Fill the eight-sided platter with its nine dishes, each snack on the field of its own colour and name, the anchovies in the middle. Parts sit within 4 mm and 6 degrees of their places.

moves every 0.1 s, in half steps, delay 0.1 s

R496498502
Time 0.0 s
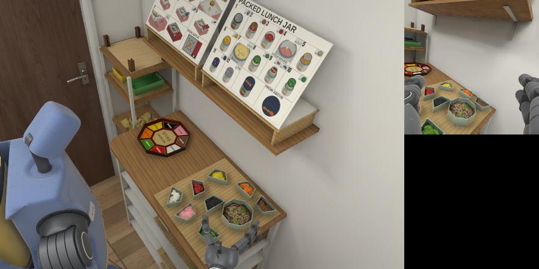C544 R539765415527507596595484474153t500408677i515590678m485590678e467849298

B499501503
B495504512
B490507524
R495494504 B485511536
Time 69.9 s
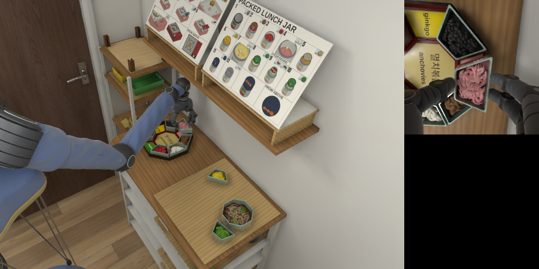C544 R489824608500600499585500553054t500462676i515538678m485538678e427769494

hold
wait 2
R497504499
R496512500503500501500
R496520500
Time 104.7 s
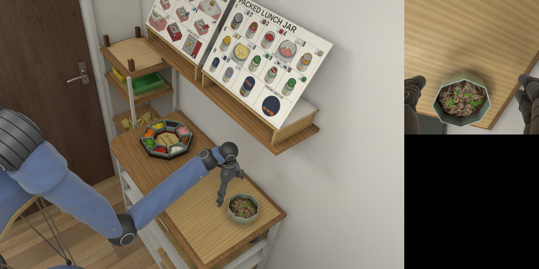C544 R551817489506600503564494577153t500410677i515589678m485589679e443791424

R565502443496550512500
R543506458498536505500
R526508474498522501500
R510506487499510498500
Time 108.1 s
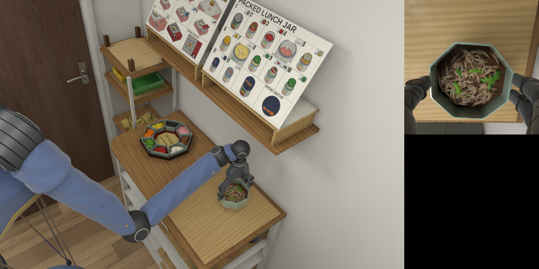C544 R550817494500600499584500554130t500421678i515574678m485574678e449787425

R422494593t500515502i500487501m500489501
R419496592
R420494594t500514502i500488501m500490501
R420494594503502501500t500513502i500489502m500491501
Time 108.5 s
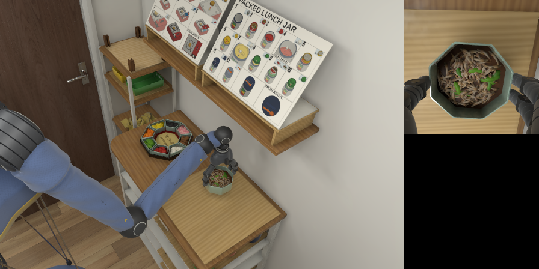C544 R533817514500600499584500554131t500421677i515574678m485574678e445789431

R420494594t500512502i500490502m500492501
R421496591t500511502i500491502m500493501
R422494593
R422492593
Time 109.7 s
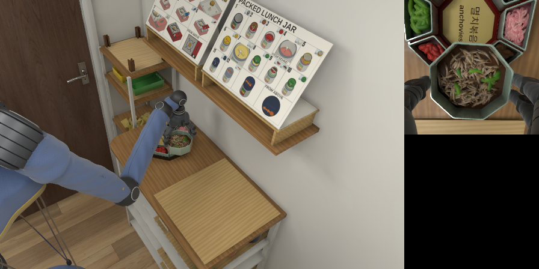C544 R481817578500600499584500554131t500421677i515575678m485575678e432784467

R432494576502502499500
R446498559
R465504540
R481504521t500513502
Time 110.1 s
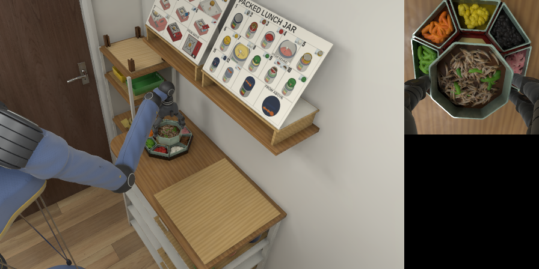C544 R469818593501600499585500553131t500421677i515574678m485574678e427781477

R492500506
hold
hold
R497502499
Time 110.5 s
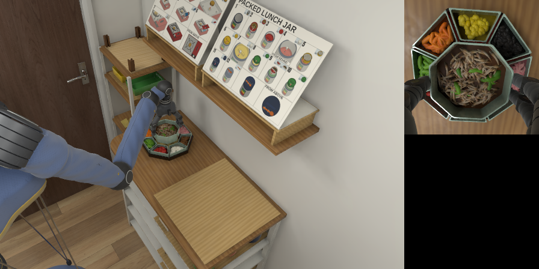C544 R467819594500600500585500553131t500421677i515575678m485575678e426781478

R496512500501498502500
R495522498
R497526497
R497524499501500497500
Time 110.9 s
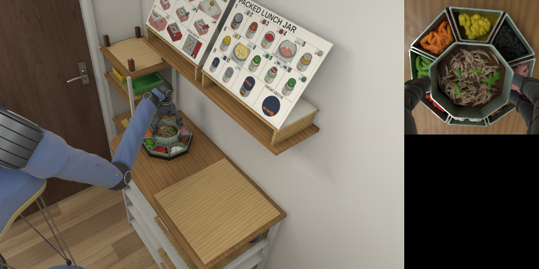C544 R467822594499600500584501554131t500421677i515575678m485575678e423781478

R498520501
R497512499
R497508499
R497504499
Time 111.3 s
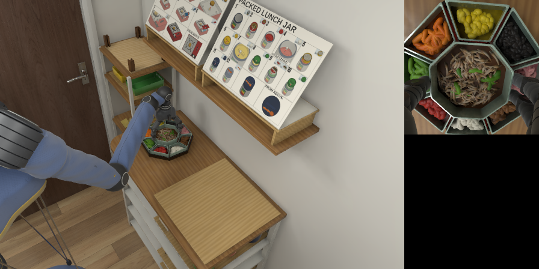C544 R467828594500600500584500554131t500421677i515575678m485575678e421783478

R497502499
Ri500488502
R497498499
hold
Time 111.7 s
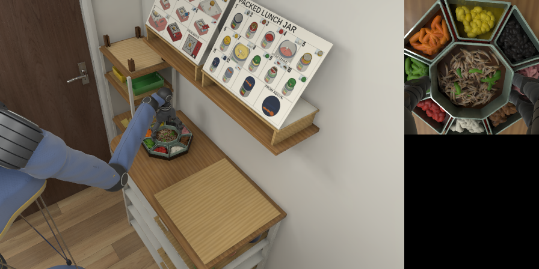C544 R467829594500600500584500554131t500421677i515575678m485575678e420783478

hold
R497496499500500500500t500510502i500491501m500493501
Rt500503501i500497501m500498501
R496494500t500499500i500501500m500501500
R496490500t500498500i500502500m500502500
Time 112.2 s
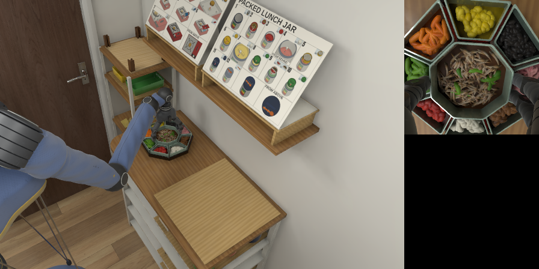C544 R467829594500600500585500553133t500421677i515576678m485576678e420783478

R496478500t500497500i500503500m500503500
R497464497504502498500t500496500i500504500m500504500
R492448492515510494500t500490500i500511501m500512500
R486436486530518488500
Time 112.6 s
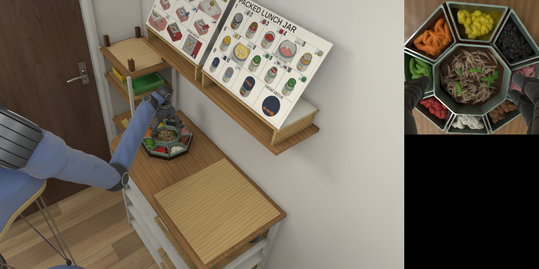C544 R467825594500600501585499553140t500417677i515579678m485579678e421783477

R476428479540524486500i500507500
R468422474544526486500
R457422470547528487500
R449426465547526489500
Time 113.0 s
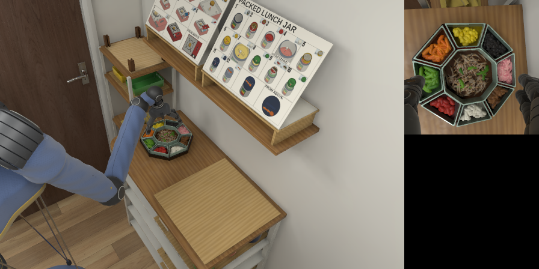C544 R463811591512596526591479536153t500409677i515589678m485590678e418791463

R445434462546522492500
R448442463539520495500
R457458470529514497500e410520466
R475472480518508497500e425512486
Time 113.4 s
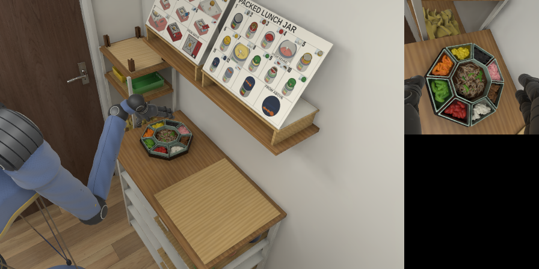C544 R453796585524582552593466511153t500409677i515589678m485590678e401800447

R485486491510506498500e451506496
hold
R497498499
hold
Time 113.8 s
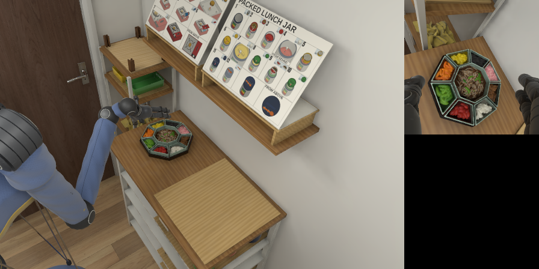C544 R450793582527576558593464504153t500409677i515589678m485590678e391801444

hold
hold
R496496500
R494496500
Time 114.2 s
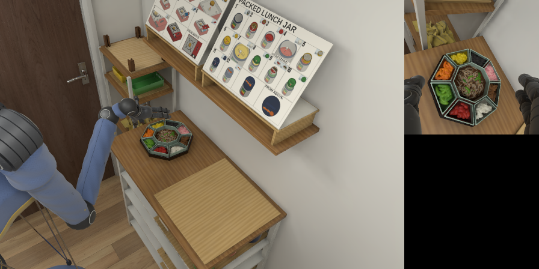C544 R450793582527576558593464504153t500409677i515589678m485590678e392802444

hold
hold
hold
hold
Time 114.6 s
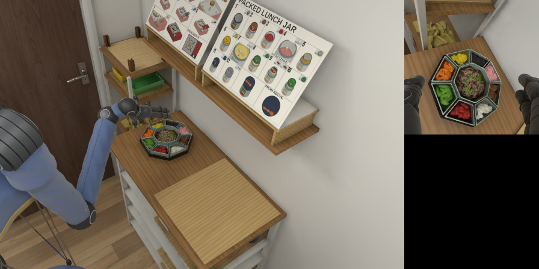C544 R449793582527577558593464504153t500409677i515589678m485590678e392801444

hold
hold
hold
hold
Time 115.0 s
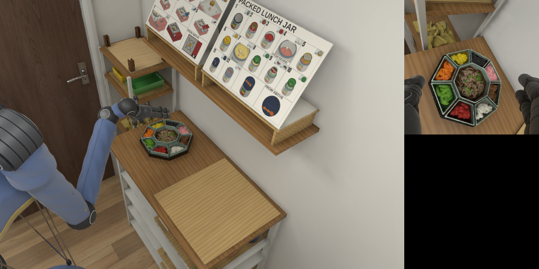C544 R449793582527577558593464504153t500409677i515589678m485590678e392801444

hold
hold
hold
hold
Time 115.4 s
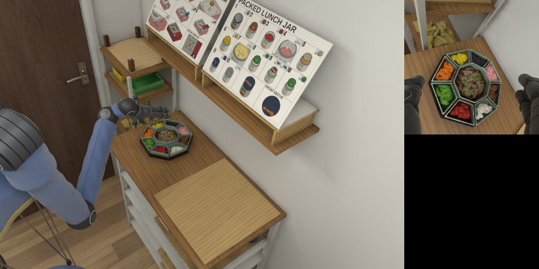C544 R449793582527577558593464504153t500409677i515589678m485590678e392801444

done
